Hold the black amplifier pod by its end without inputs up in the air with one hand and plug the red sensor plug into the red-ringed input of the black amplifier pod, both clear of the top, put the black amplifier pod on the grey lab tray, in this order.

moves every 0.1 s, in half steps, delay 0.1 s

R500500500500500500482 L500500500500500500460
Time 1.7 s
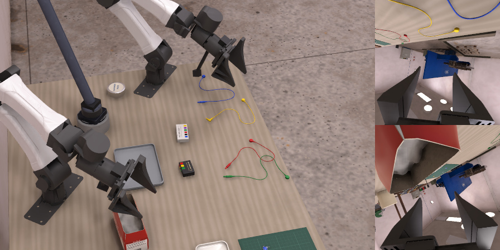C542 R477800510587539470538484591075 L542803646579541454553493584075

R502500504503502502500 L499500497500498504460
R504498509506502506500 L499498490497496508460
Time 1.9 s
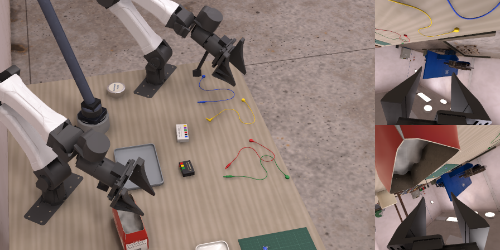C542 R477800510587540470538484591057 L542803645578541454553494585046

R513492525517508518500 L499494476495486523480
R523484545532514532500 L495488455492474540500
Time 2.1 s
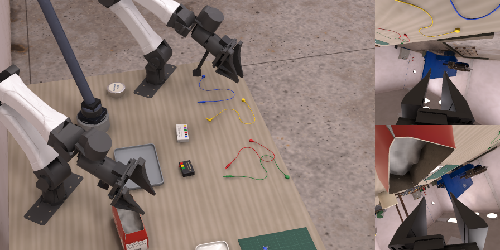C542 R478799512585545471541482590057 L542802644577545456551498586026

R533482563543520544500 L494486435488464554500
R534486578547522549500 L493488425486460560500
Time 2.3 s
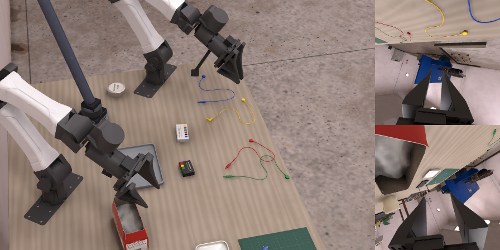C542 R481797517576559473548476584057 L541801638574556462540509591026

R536492586550524552500 L493492418485458566500
R538498590551524554500 L493494413486458567500
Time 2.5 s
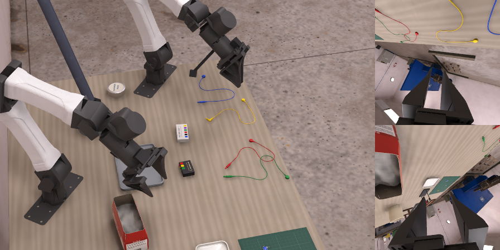C542 R485796525563574479559471576057 L541800630566568468524521595026

R539506588551524554500 L491500412486460567500
R537514587551524554500 L490504411487458565500
